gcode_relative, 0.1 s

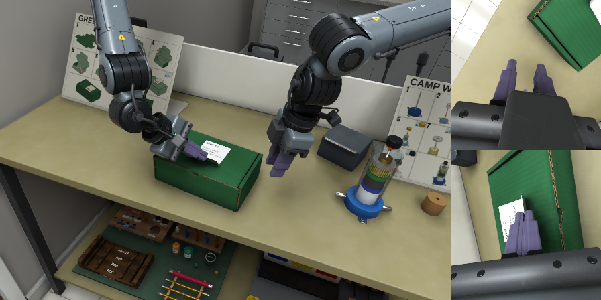R 450 -114 113, -42 60 -68, 77 -16 -62, 0. L 488 69 159, -4 -17 -98, -92 -37 10, 28. Base. Camera 1032 44 599, -78 -13 -61, -23 97 8

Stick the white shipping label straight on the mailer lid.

T1 G91 G1 X-0.2 Y0.4 Z-0.1
T2 G91 G1 X-5.3 Y-6.8 Z-0.5 A0.1 B-0.3 C-1.0 S27.6
